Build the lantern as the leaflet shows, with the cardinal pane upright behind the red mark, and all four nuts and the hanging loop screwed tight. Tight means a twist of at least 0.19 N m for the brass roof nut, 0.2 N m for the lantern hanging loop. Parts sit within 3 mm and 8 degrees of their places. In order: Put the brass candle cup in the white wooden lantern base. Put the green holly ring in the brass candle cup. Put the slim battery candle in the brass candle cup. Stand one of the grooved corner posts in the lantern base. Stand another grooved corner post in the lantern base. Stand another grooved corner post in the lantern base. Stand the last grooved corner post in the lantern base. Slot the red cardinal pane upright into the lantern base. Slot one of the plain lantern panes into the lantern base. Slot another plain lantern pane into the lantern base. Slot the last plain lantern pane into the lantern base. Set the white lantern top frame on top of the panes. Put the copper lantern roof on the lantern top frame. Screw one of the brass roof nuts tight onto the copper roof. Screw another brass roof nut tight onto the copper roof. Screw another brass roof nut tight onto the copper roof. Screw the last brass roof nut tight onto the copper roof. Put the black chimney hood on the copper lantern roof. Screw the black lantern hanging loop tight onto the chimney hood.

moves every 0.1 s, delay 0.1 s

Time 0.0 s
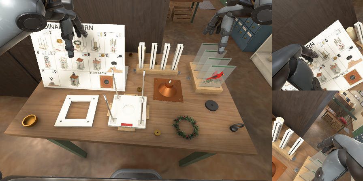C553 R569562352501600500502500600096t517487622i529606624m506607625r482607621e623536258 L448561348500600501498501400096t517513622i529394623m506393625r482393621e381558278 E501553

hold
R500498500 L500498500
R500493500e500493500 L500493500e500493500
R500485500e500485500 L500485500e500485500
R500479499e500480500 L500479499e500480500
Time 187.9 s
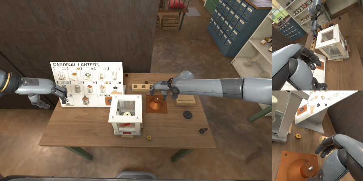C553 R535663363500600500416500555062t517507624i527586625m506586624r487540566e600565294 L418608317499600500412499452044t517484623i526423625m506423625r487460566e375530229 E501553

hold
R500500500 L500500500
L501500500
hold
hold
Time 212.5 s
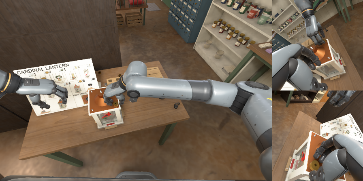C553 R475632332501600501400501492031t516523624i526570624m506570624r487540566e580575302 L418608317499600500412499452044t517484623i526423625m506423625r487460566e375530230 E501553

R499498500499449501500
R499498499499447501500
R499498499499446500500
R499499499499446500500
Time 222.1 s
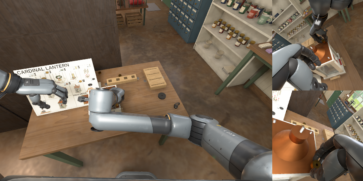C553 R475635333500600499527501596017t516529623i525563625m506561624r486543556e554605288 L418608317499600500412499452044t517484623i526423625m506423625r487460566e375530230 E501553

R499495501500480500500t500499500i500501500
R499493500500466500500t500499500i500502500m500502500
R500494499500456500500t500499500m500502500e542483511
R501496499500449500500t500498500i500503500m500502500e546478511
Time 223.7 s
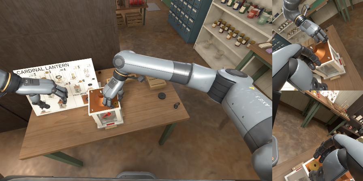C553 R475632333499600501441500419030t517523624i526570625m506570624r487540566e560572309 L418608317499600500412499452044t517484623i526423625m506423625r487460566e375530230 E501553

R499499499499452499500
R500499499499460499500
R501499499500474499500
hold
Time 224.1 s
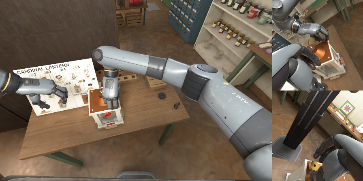C553 R475631332499600500495500400030t517523624i526570625m506570624r487540566e544569309 L418608317499600500412499452044t517484623i526423625m506423625r487460566e375530230 E501553

hold
hold
R501504500t500502500i500498500m500499500
R500508499t500505500i499495500m500495500
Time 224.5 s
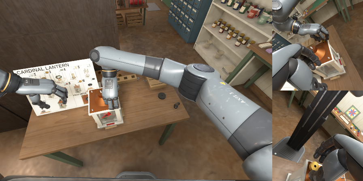C553 R475632332500600500496500400030t517524624i526570625m506570624r487540566e542569309 L418608317499600500412499452044t517484623i526423625m506423625r487460566e375530230 E501553

R500507499t500505500
R500503500500501500500t500505500i499494500m500495500
R501501500500502500500t500504500i499494500m500495500e502497501
R501500500500504500500t500499500i499494500m500495500
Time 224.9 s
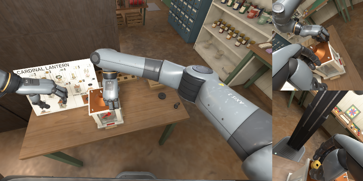C553 R475634332500600500495500400019t517528624i525563625m506564625r487540566e543570309 L418608317499600500412499452044t517484623i526423625m506423625r487460566e375530230 E501553

R501500500500511500500t500499500m500500499
R500501500500519500500t501506498i500497498m500497498
R500501500500535501500t501514497i500495498m500496498r500500497
R500501500500549501500t502518495i500494498m500493498e551509497
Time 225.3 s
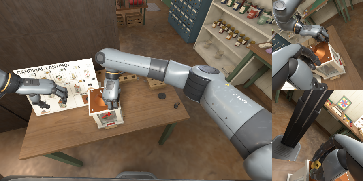C553 R475634332500600500464500407017t517529623i525562625m506563624r487540566e552572309 L418608317499600500412500452044t517484623i526423625m506423625r487460566e375530230 E501553

R500500500500555501500t501515496m500495498
R500500500500556500500t501515495i499492497m500493497r500500497
R499501500500554500500t501514496i499491497
R499501500500552501500r500500497e538512484
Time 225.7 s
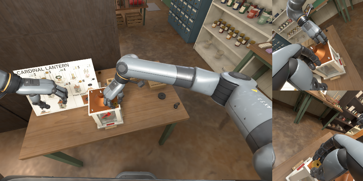C553 R475635332501600500407501463016t517531623i525562625m506563624r487540562e573575305 L418608317499600500412499452044t517484623i526423625m506423625r487460566e375530230 E501553

R499501501500550501500r500500497e529521480
R499501501500549501500
R499501501501551500500r500501497
R499501501501554500500
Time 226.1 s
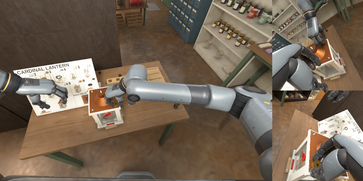C553 R475635332501600500407501536016t517530623i525562625m506563624r487541559e582585297 L418608317499600500412499452044t517484623i526423625m506423625r487460566e375530230 E501553

R499501502501556500500
R499501502501557500500r500501499
R500501502501557499500
R500501502500557499500e452523492
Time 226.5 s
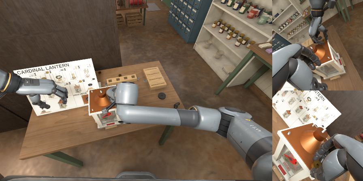C553 R474635332500600500465500594016t517530623i525562625m506563624r487542557e570601289 L418608317499600500412499452044t517484623i526423625m506423625r487460566e375531230 E501553

R501501502500552499500e453513497
R501501501500542498500
R501501501500528498500
R501501500500513498500
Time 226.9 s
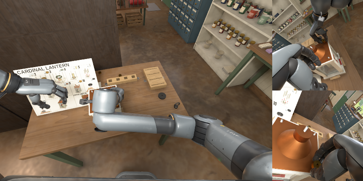C553 R475635332500600500528500596016t516530623i525561624m506562624r487542557e554606287 L418608317499600500412499452044t517484623i526423625m506423625r487460566e375530230 E501553

hold
hold
R501501500500500500500t502511497i500495498m500496499r500501499
Rt503512497i500494498
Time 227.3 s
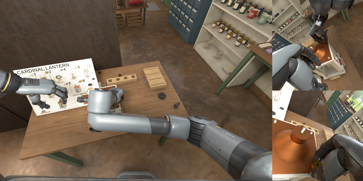C553 R474635332500600500529500596016t516530623i525561624m506563624r486542557e553606286 L418608317499600500412499452044t517484623i526423625m506423625r487460566e375530230 E501553

Rt503514496m500495498
R502500501500499500500t501507498i500496499m500497499
R502499501500497500500t499500500i500499500m500499500r500499501
R501497500500488499500t499499500i500501500m500501500
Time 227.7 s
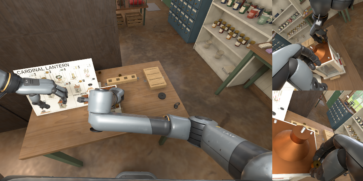C553 R475635332500600500527500596017t517529624i525562625m506563624r486543556e554606286 L418608317499600500412500452044t517484623i526423625m506423625r487460566e375530230 E501553

R501494500500473500500t499499500i500502500m500502500
R501493500500460501500t499498500i500502500m500503500e540485511
R501495499500452500500t500498500i500503500m500503500e546480511
R501497499500448500500t500496500i501506500m500505500r500499503e545477509
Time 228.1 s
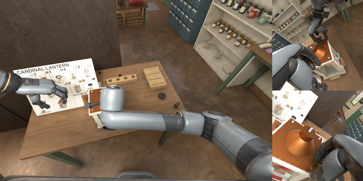C553 R475633333501600500474500597022t516526624i525564625m506566624r487542557e568600290 L418608317499600500412500452044t517484623i526423625m506423625r487460566e375530230 E501553

R500498499499446501500r500499505
R499499499499445501500t500498500r500499505
R500499500499446501500r500499506
R501498500499448501500r500499505
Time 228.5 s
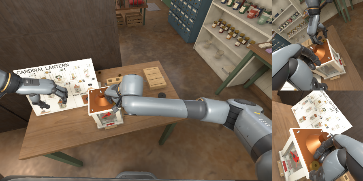C553 R475633332502600500408502539030t517523624i526570625m506569624r487540564e581587296 L418608317499600500412499452044t517484623i526423625m506423625r487460566e375531230 E501553

R500498501499450501500
R500499501499450501500r500500502
R499498500499450501500
R499498499499449501500
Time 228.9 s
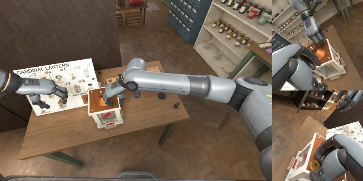C553 R475632332501600501403501475030t517523624i526570625m506569624r487540566e577574304 L418608317499600500412499452044t517484623i526423625m506423625r487460566e375530230 E501553

R499498499499447501500
R499498499499446501500
R499499499499446500500
R499499499499448499500
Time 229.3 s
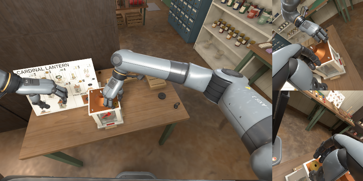C553 R475632332499600500450500414030t517523624i526570625m506569624r487540566e557572309 L418608317499600500412499452044t517484623i526423625m506423625r487460566e375530230 E501553

R499499499500456499500
R499499499500467500500
R500499499500482499500
hold
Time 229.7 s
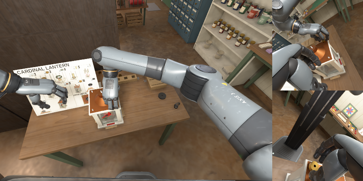C553 R475632332499600499496499400030t517523624i526570625m506569624r487540566e543570309 L418608317499600500412499452044t517484623i526423625m506423625r487460566e375530230 E501553

hold
hold
R500504500t500505500i500497500m500497500
R500508500t500506500i500495500m500496500
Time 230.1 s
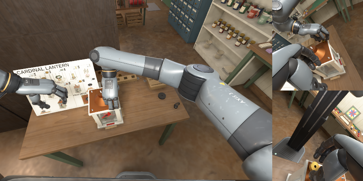C553 R475632332500600500497500400029t517524624i526569625m506569624r487540566e542570309 L418608317499600500412499452044t517484623i526423625m506423625r487460566e375530230 E501553

R500507500
R501503500500501501500t500505500i500495500m500496500e502498501
R501501500500503501500t500500499i500495500m500496501
R500500500500505500500i500495500m500496500
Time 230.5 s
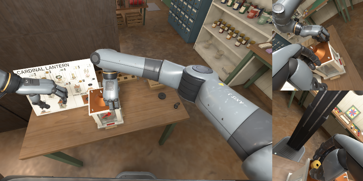C553 R475634332499600500495500400019t516529624i525563625m506565625r487540566e543570309 L418608317499600500412499452044t517484623i526423625m506423625r487460566e375530230 E501553

R500500499500511500500t500501500i500499500m500499500
R500500500500519500500t501508498i500499499m500498498r500500499
R500501501500534500500t502515497i500497499m500496498r500500497
R500501500500549500500e550510497
